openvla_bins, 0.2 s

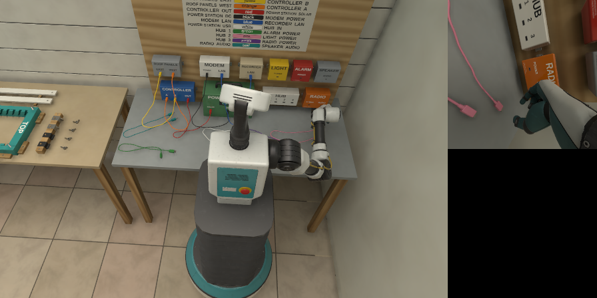R 574 -170 1722, 47 36 81, -38 -74 55, 16, tips 15 25 125, 15 68 125, 6 43 74, -10 40 66, -22 39 60. Base. Camera 2168, 1 -60 -80

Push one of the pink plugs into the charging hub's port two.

127 133 136 129 125 131 42 128 128 128 128 128 128 128 128 128 128 128 128 128 128 128 128 128 128
